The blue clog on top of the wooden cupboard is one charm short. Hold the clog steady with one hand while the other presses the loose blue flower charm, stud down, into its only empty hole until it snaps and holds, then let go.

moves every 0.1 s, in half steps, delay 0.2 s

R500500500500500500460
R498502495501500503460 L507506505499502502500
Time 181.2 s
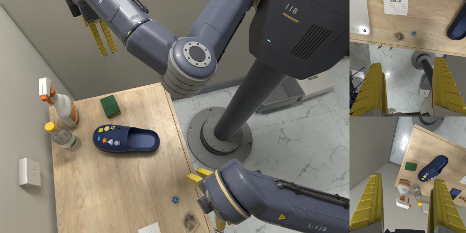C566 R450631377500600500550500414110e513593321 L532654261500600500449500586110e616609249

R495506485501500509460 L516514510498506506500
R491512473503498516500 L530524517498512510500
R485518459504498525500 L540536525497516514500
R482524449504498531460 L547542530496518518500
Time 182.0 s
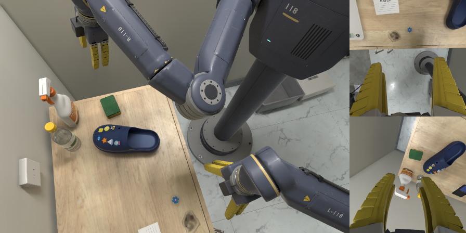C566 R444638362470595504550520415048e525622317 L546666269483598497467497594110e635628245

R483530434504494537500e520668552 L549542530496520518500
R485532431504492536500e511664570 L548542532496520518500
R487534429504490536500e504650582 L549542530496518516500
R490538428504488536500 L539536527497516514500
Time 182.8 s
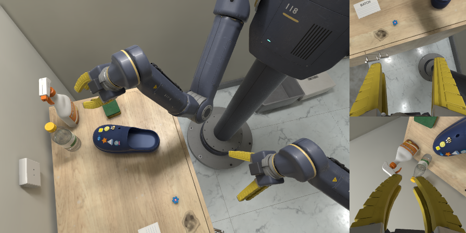C566 R439652331426567504542551425031e530683346 L563681280462592499491497600110e662653251

R516552410508478524500
R526550411510476520500
R531550415512474515500
R538550418512472507500
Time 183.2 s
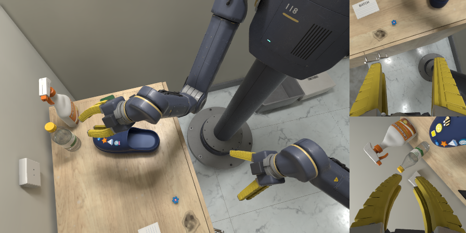C566 R443663311415553497542564436031e529695361 L563681280461592499491497600110e662653251

R545550423515470501500
R552550425515470495500
R557550431517472489500
R561546437516474485500e521496484
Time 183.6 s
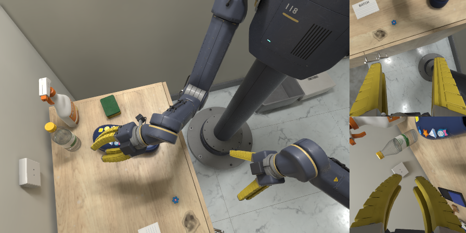C566 R453675294416553485553571453031e534697363 L563681280462592500491497600110e662653251

R563542444518474481500
R562538452516476478500
R564538457517478476500
R562536463518480474500e518484473
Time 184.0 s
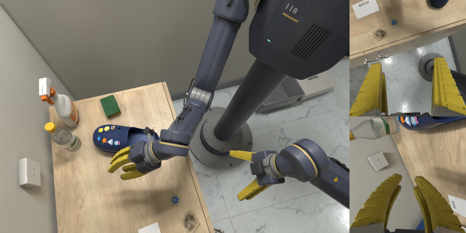C566 R467684282428566478569567474031e539696358 L563681280462592500491497600110e662653251

R562534465517480472500e490482480
R560530469517482472500e481482481
R561530473517482472500e494480476
R561528473517482472500e506478470
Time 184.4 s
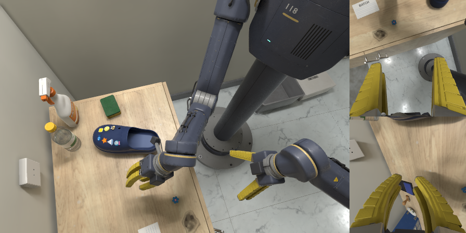C566 R481692274445581478583555493031e540692353 L563681280462592499491497600110e662653251

R562526476517484472500e509476469
R561526479517486470500
R558524481517486470500
R558524481517486470500
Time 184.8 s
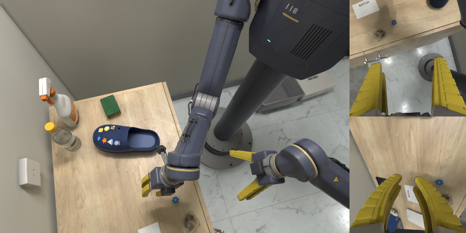C566 R494698269466593484593536509031e541687347 L563681280462592499491497600110e662653251

R559522483517486470500e494474475
R557522484517486472500e490476480
R552520487514488473500
R542516490512490479500
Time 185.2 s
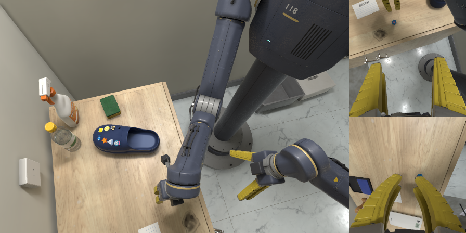C566 R507703265488599494596514523031e541682341 L563681280462592499491497600110e662653251

R528510493507494486500
R514506497503496491500
hold
R500500500
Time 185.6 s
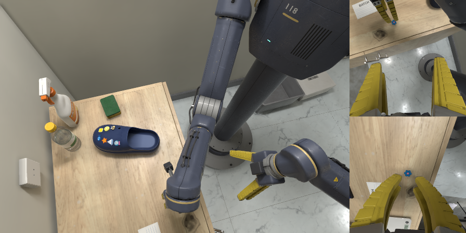C566 R514706263500600500596500528031e541679339 L563681280462592499491497600110e662653251

hold
hold
R500506500
R498518499e504504501
R499536497e504508506
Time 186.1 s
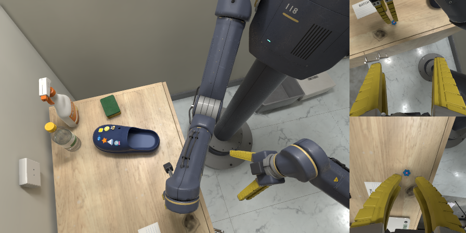C566 R513706263500600500596500528031e541679339 L563681280462592500491497600110e662653251

R499552497e500512511
R501556498e505514510
R500550500e507512511
R500540500e503510510
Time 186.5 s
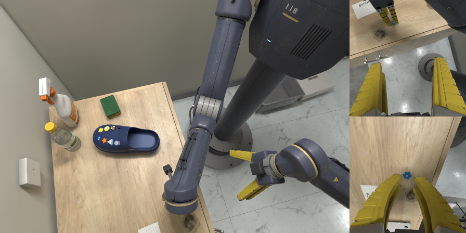C566 R513714263500600500596500529031e542681340 L563681280462592500491497600110e662653251

R500530500e497508508
R500516500e496504505
R500506500
hold
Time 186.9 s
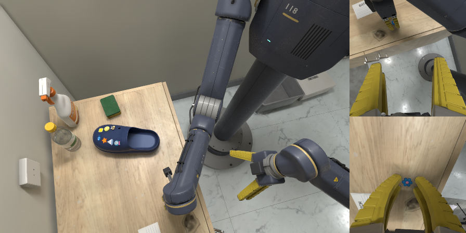C566 R513722262500600500596500528031e541682342 L563681280462592500491497600110e662653251

hold
R500500500500500500477
hold
R497502501
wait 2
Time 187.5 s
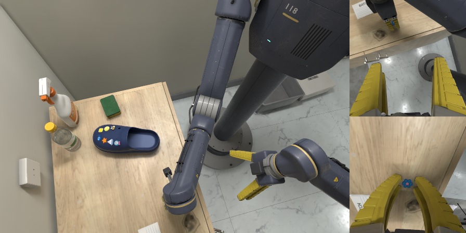C566 R513723263500600500596500528031e541682342 L563681280462592500491497600110e662653251

hold
hold
hold
hold
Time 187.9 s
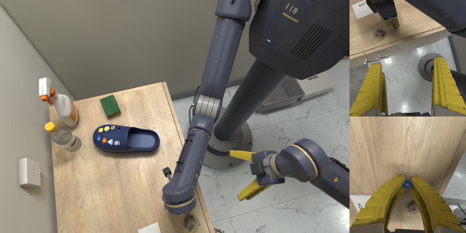C566 R513723263500600500596500528010e541682342 L563681280462592500491497600110e662653251

R500498500
R500494500
R500488500
R501480498
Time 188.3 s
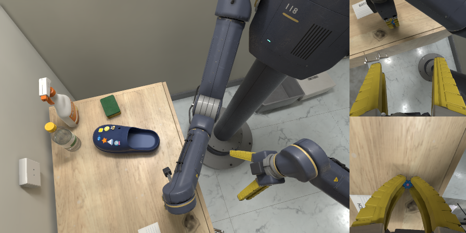C566 R513722263500600500596500528009e541682342 L563681280462592500491497600110e662653251

R501468498
R500464500
R500476500
hold
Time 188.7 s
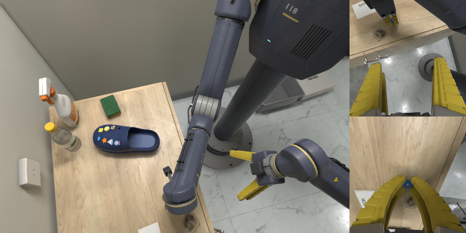C566 R513716262500600499596500528009e539681341 L563681280462592500491497600110e662653251

hold
hold
R494492504497496501500 L490502505
R490480509495492502500 L480504510
R485468518490484505500e468520529 L466506518499502502500
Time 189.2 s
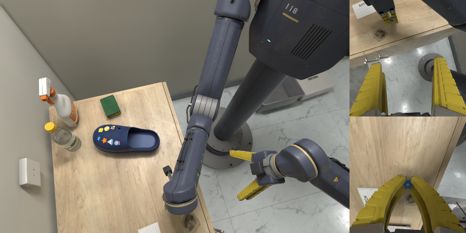C566 R513715263500600500596500529009e538681342 L563681280462592500491497600110e661653251

R480458525485476505500e458524540 L453506524
R470456536483472507500e448526549 L439508533499504504500
R462458541482470508500e442526555 L431510539499504504500
R456464552484468509500 L428512540499504504500
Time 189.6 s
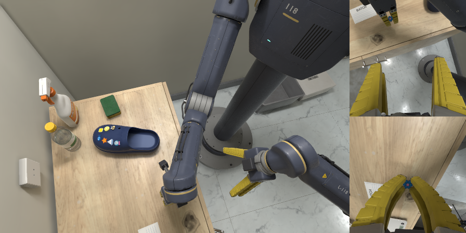C566 R509707267496599490591507541009e530686350 L554682285461592500493497600110e651656253

R451468559486466510500 L426510539499504504500
R447472564487468508500 L424510539498504506500e426522529
R447472566487468508500 L426510539498504506500e428526534
R447476566488468510500 L426510539499504504500e430522534
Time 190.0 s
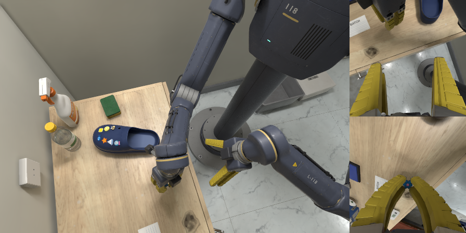C566 R500700279493597477577520560009e517691364 L538685293458591500496498600110e634660257

R445476565488468510500 L426510539499504504500
R444476567488468509500 L426512539500504506500
R443478569488468509500 L429514538500504506500
R443486571491466507500e463508572 L431520537499504504500
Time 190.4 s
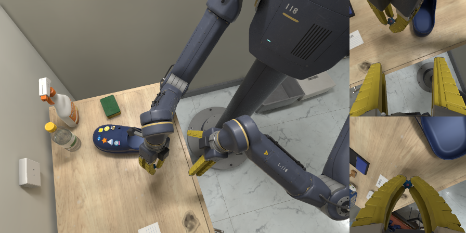C566 R488694293493593465559532574009e508695379 L522687302456590501499498600110e619663265

R442496573494468504500e461502573 L432526535499504504500
R443502571496470501500e462498569 L437532534498502506500
R445506570498470499500e466496564 L440538531498502506500
R445506570501470498500e473494552 L442542530499504504500
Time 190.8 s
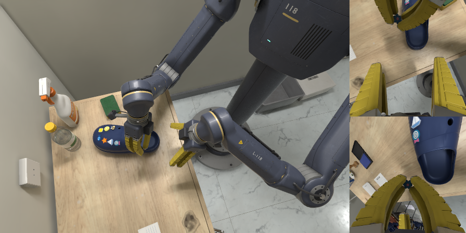C566 R476692309498591458538540584009e500696394 L507692310454589502503499600110e607667274

R445508570501472498500e477494545 L447546528499504504500
R446508568500472500500e477492545 L457544525
R452508563500472500500e475488546 L465540519501502504500
R461506550500480500500e479490535 L474530514
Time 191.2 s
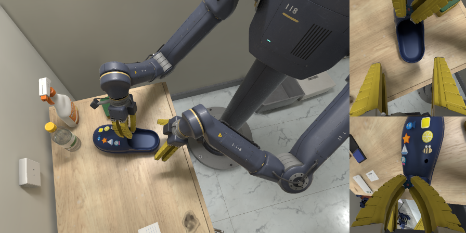C566 R464693324508590458519540590009e495695405 L495701316452588503505500600110e600672284

R473502533500488500500e486492521 L485520507
R488502517502494501500e493496508 L492510504499500502500
R496502505502498501500
hold
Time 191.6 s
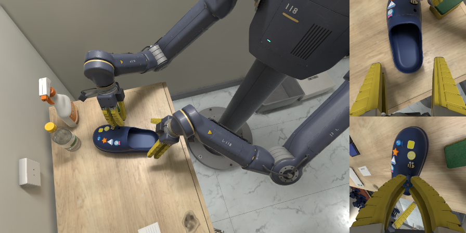C566 R456694333514590459506540591009e492693410 L490707319451587503506500600110e598674288

hold
L496510499
L490522498
L485532501
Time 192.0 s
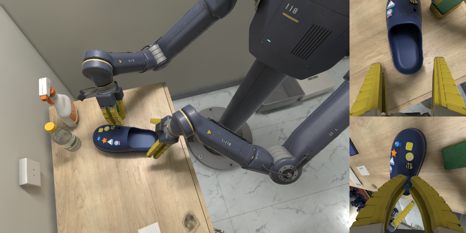C566 R456694333514591460506540592009e492693410 L490707319450587503506500600110e598674288

L482538502
L482538502
L485534501
L489528500
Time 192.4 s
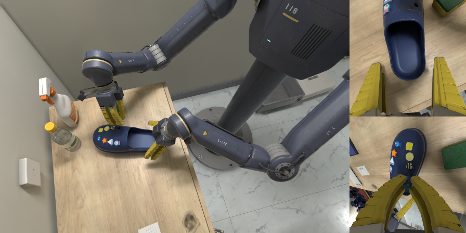C566 R456694333514591460506540592009e492693410 L486714319451587503506500600110e596676292

L491522501
hold
L498502499
hold
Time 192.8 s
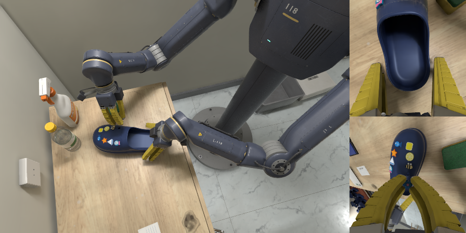C566 R456694333514591460506540592009e492693410 L484720320451587503506500600110e596678294

hold
L500500500500498500479
hold
L499500502
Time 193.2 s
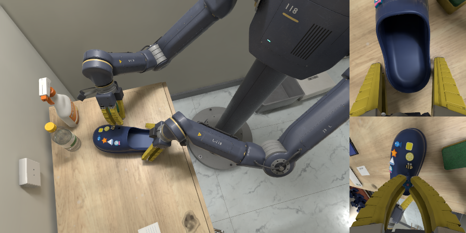C566 R456694333514591460506540592009e492693410 L484720319450587503506500600110e596678294

hold
hold
hold
hold
